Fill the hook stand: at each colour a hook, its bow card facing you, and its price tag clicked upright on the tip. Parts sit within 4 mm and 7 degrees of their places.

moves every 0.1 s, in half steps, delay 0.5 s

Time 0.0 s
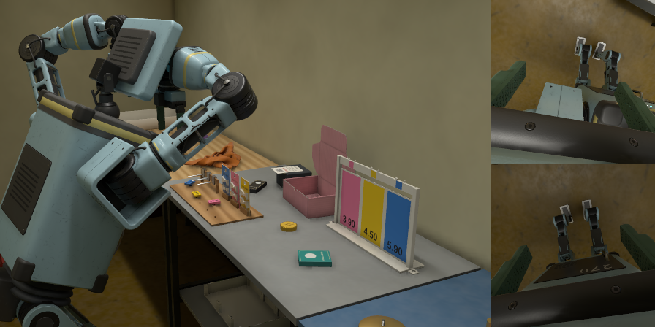C516 R445593654501600499557499418110e493555598 L398571707501600500557500418110e326538723

hold
R500494500e504508509 L499494498
R499480498e512516523 L498480497e501490512
R496464498502500499500e509512530 L496464498502500499500e503476518
R497450500e504500529 L497452500500500497500e499464513
R496442498500500497500e496490525 L496442498500500497500e500454503
R498444497e492482516 L496444498e498450497
R499454498e492476506 L498454497e495450493
R500460500500500500500e490476500 L499460498e495452493
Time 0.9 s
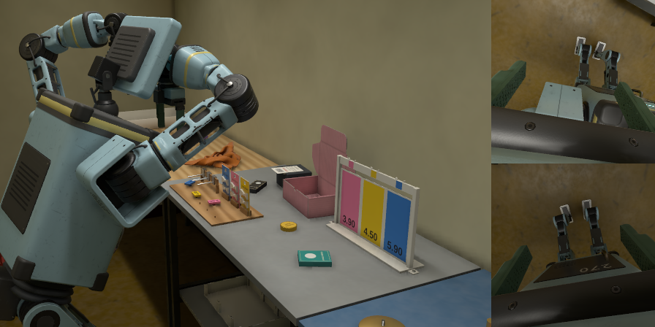C516 R445588654501600500557499418110e494557602 L397567706501600501557500418110e327536724

R500460500e487476499 L500460500502500499500e495452493
R500462500e485478496 L501464502e494452492
R501468502e484480492 L502468503498500501500e497452490
R505478504500500503500e484482484 L506478505498500504500e501454492
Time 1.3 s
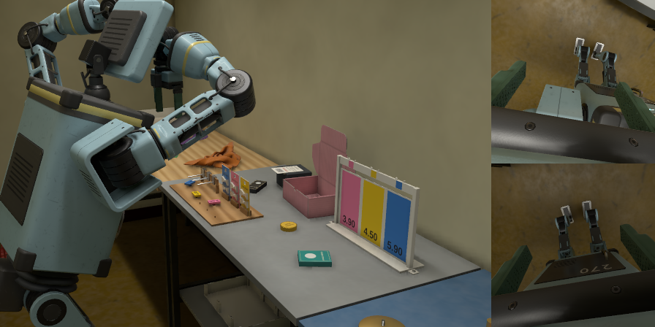C516 R444576654503600501557499418110e493553605 L396555706502600501557500418110e326526724

R508496504498500504500e490492485 L510494507498500504500e508472497
R508506504 L509504506e507490503
R505508504498500501500 Le506504505
R498494501
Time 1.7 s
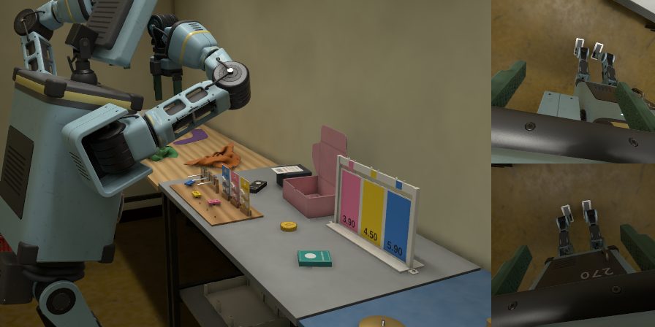C516 R444568654503600501557499418110e490548604 L396546706503600501557500418110e324515722

hold
hold
hold
R497500500500502503500
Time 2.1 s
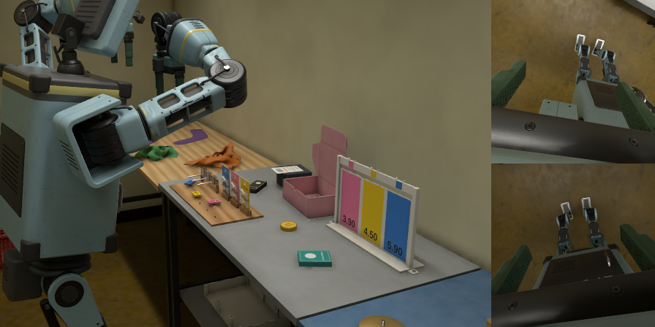C516 R445568655500600499557499418110e489548602 L398546707500600500557500418110e326512722

R490502500500506503500
R483502500499510506500e498490497
R476502497499514508500e499484491
R473502497498520511500e497484490
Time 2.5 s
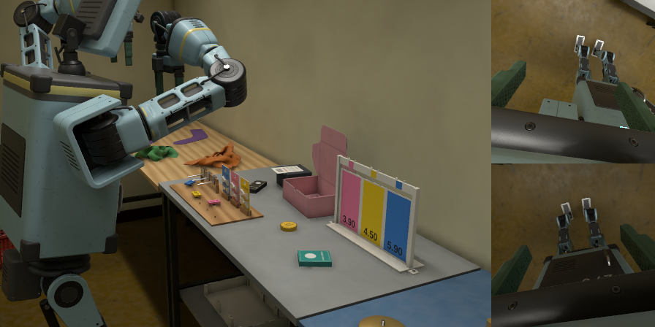C516 R445568654501600499557499418110e488547603 L398546707501600500557500418110e326512722

R466504497498524514500e497482490
R460504496496528515500e495478486
R458506496494532519500e497480485
R452500495492536523500e494474482
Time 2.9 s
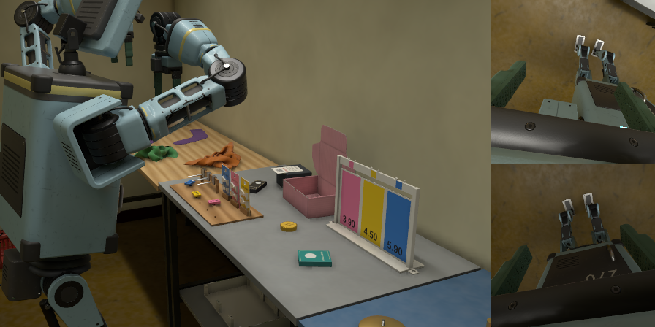C516 R442568654496600499551501414110e488546602 L398546707501600500557500418110e326512722

R448502496489544525500e497476482
R446498497486550525500e493470480
R444496498483554527500e494470477
R444490501480558531500e491468474 L499498498
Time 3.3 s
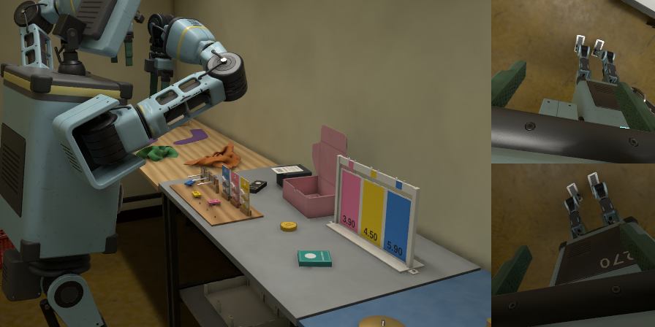C516 R434569654485599498532503405110e487541599 L398546707501600501557500418110e325511722

R446490507477566533500e493472473
R449482512473570534500e489468471
R452480519468576538500e489470471
R459474525466580542500e490470465
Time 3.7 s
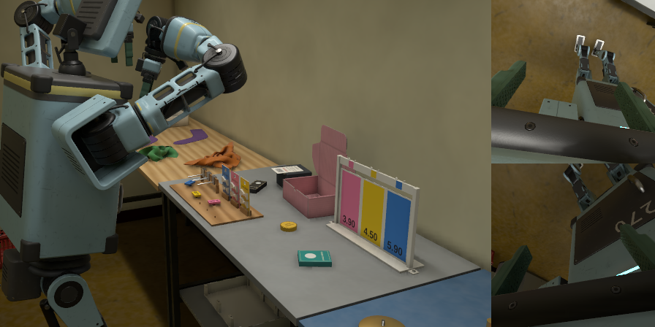C516 R422569653465594498496496400110e486535595 L398546707501600501557500418110e325512722

R465466530462582547500e490472463
R473454534457584553500e489472461
R481444536453582558500e491476460
R488436531451576562500e495484462 L500500500
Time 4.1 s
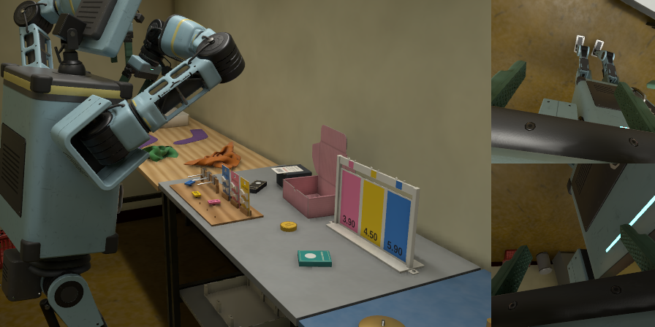C516 R411566656443582505451471418110e484528589 L398546707501600501557500418110e325512722

R493428525452564564500e499490461
R498426518453556565500e502496464
R506428515453548565500e504498468
R513430515453542565500e503500470
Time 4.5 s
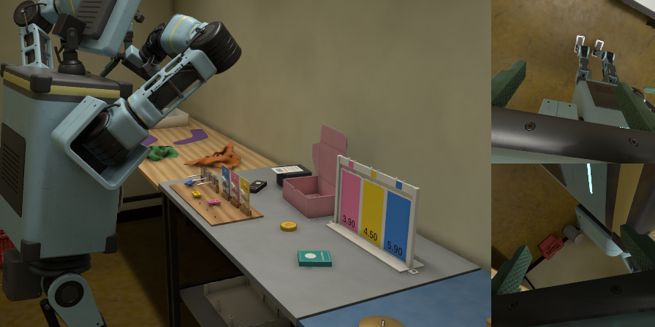C516 R404557663424560524435429472110e481523581 L398546707501600500557500418110e326512722

R520434518453540565500e505502472
R526438516455536564500e503502470
R530446515457534563500e503502470
R536454516457532560500e502502472
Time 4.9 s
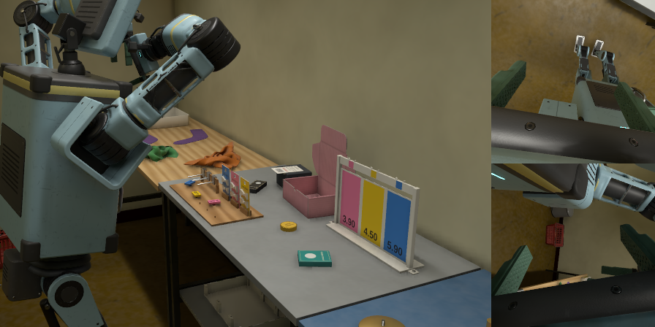C516 R404541667416533543475406523110e481521573 L398546707501600500557500418110e325511722

R540462515459528559500e500502473 Le502504503
R541468513460526558500
R541476513462524554500
R536476506466520549500
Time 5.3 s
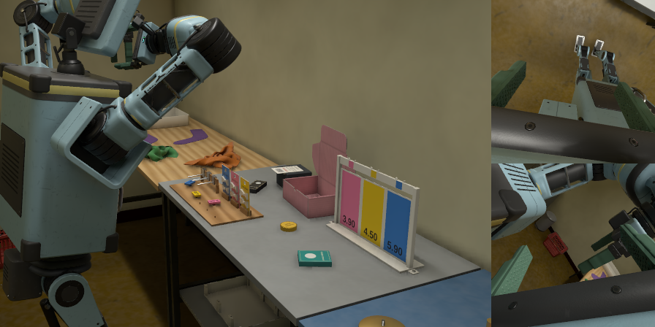C516 R409528671420510559529421554110e482521567 L398546707501600500557500418110e325511722

R536486506468518548500e500502476
R533492506470516544500e497500482
R531496505473514539500e497500485
R527496503479512532500e500502483
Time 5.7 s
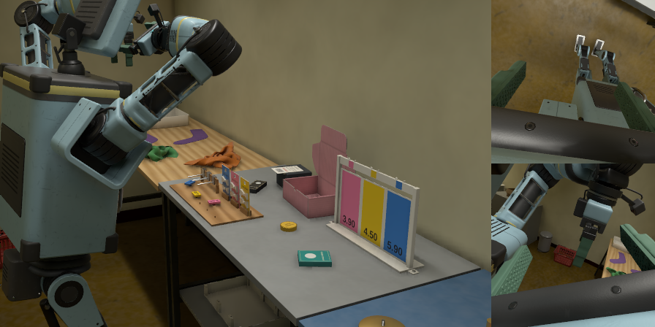C516 R418521674432498573568460562110e482522562 L398546707501600500557500418110e326512722

R524500503482510530500e503506490
R517498500486508525500e501504492
R514502500487506519500e500502490
R510502500489504513500e501502492
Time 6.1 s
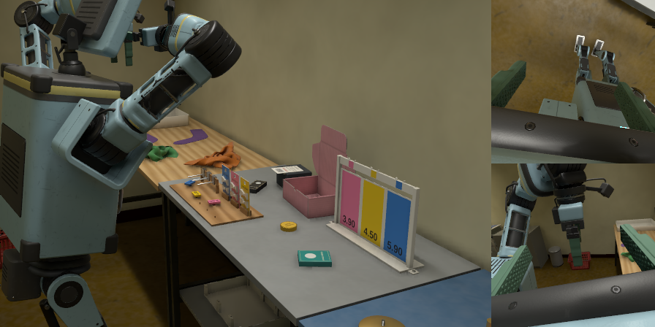C516 R425519675442495581582499558110e481522557 L398546707501600501557500418110e326512722

R506500501495504506500e499500496
R503498500500502503500
hold
hold
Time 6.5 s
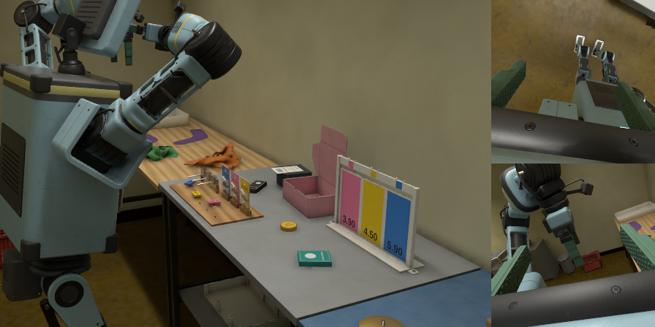C516 R429519675449494586583521551110e482523555 L398546707501600500557500418110e326512722

hold
hold
R503504505499502498500
R517514524496506498500
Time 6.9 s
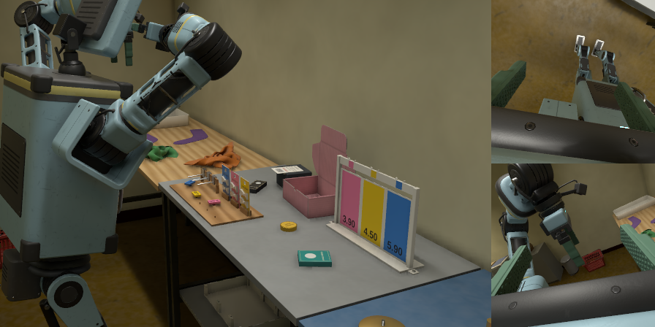C516 R430519675450495587583526549110e482523555 L398546707501600501557500418110e326512722

R538530549490514497500
R561554575484522494500
R576578593477528489500e514510568
R586608603470530485500e516520584
R585634602460528482500e519534595 Le499498498
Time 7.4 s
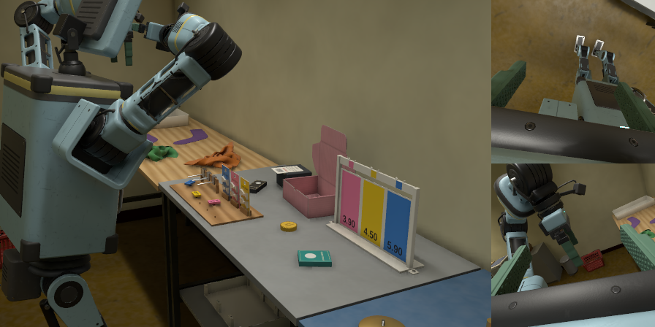C516 R432520677452496588584525548110e482523556 L398546707501600501557500418110e326512722

R578658592452524480500e517546603
R562668576448518478500e507548603
R546686558444510481500e506560601
R526674540447502484500e499560594
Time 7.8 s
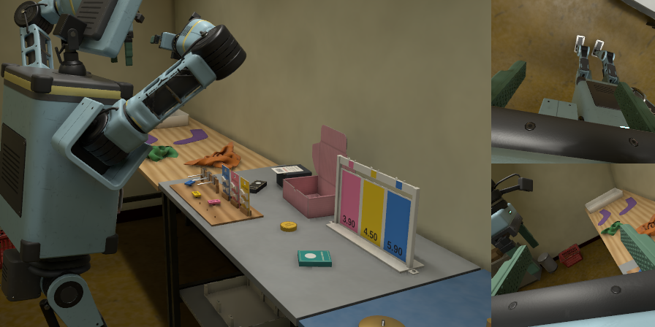C516 R447536696469514594593525527110e485526571 L398546707501600501557500418110e326512723

R508656521451496486500e494556581
R496630508457492489500e490550569
R490598500467492494500
R489564495478494496500
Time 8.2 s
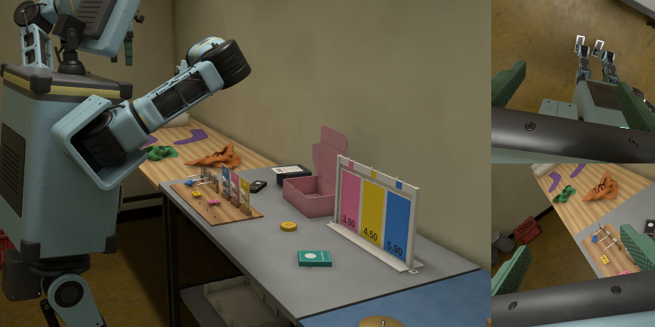C516 R461572713486551585598516506110e488537592 L398546707501600501557500418110e326512722

R493532497489496498500
hold
hold
hold
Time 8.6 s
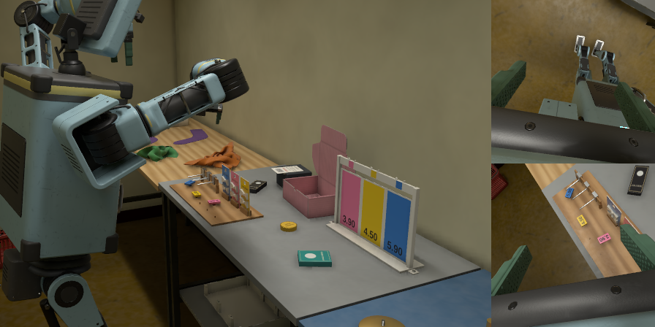C516 R461601716487576564599511507110e487548607 L398546707501600501557500418110e326512722

R500500500
hold
B505502505
B515507513
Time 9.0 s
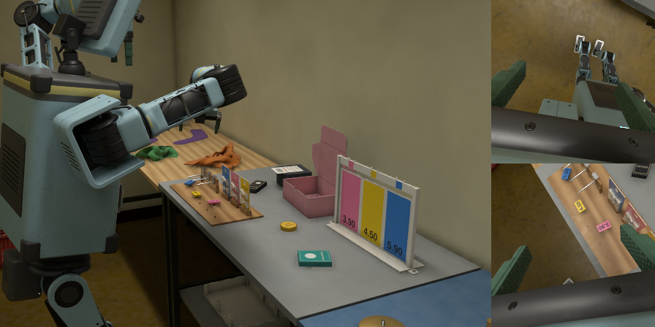C516 R460605715487579560599511508110e486550609 L398546707501600501557500418110e326512722

B527513524
B538519533
B546523541
B552526547
B556529551
B558530552
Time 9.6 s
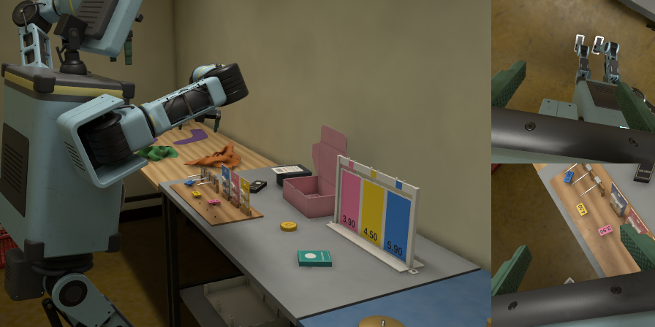C516 R459604722485579560599510511110e489550618 L397545711501600501560500420110e325512726

B557529552
B553527548
B547524543
B540520537
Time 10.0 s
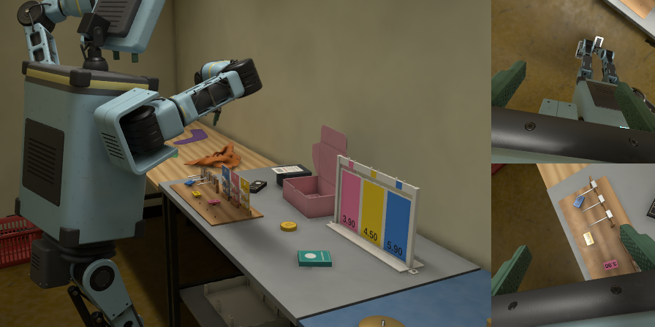C516 R456605755477579557596511525110e499550655 L396546736501600501570500429110e322512739

B531515528
B520510518
B508504508
hold
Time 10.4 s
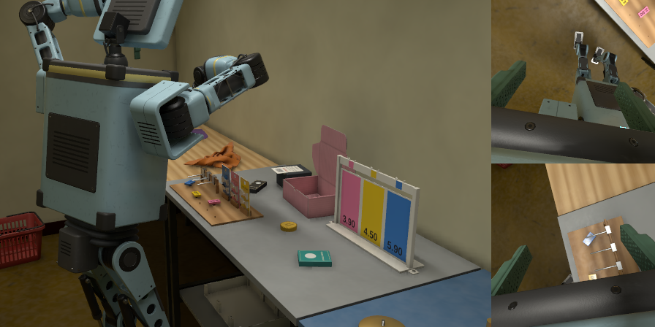C516 R447605789469579553592511538110e504550695 L390546762501600500580500440110e316512753

hold
hold
hold
hold
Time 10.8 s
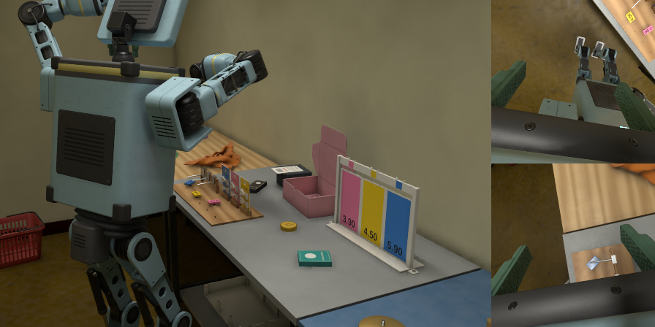C516 R441605803466579550589511544110e504550712 L386546772501600500584500445110e313512758

hold
hold
hold
hold
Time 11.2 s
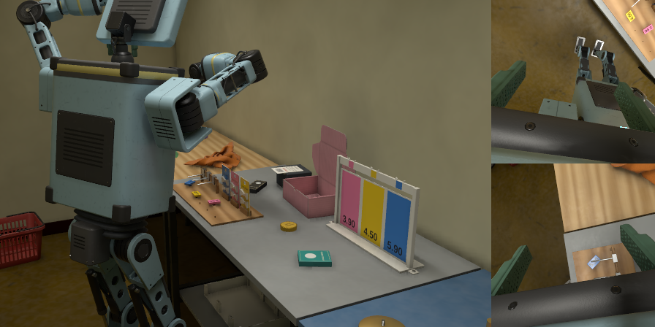C516 R441605801466579551589511544110e504550711 L386546770501600501583500445110e313512758

R508528501491500494500
R518556497485498489500
R524576495477498485500
R529586496474498481460e473530527
